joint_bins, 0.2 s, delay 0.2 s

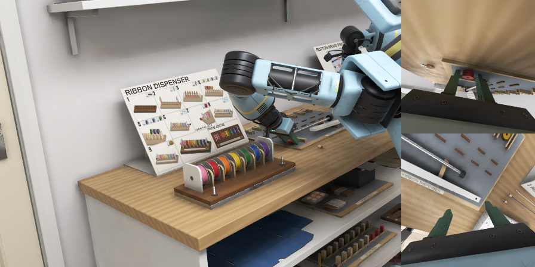R joints 132 29 -85 94 -94 101 5, 567 -150 136, 17 -12 -98, 84 -50 20, 76. L joints -25 124 36 116 142 -23 118, 498 190 24, 20 -68 -70, 96 27 1, 36. Torso joints 308. Base. Camera -769 1144 523, 87 -42 -28, -45 -89 -8

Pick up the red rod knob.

128 128 128 128 128 128 128 176 128 128 128 128 128 128 128 24 128 128 128 128
